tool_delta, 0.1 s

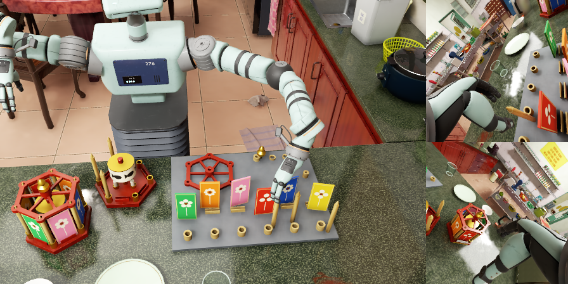R -575 682 919, 0 100 0, 8 0 -100, 81, tips 13 -10 103, 18 89 104, 3 90 105. L 189 854 713, 0 100 0, 53 0 85, 44, tips 13 -11 105, 18 -68 106, 3 -68 106. Base. Camera 1036, 0 68 73, 100 0 0

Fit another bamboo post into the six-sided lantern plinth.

R500500500500500500500 L500500506500500500498t500498500i500503500m500503500 B500500500
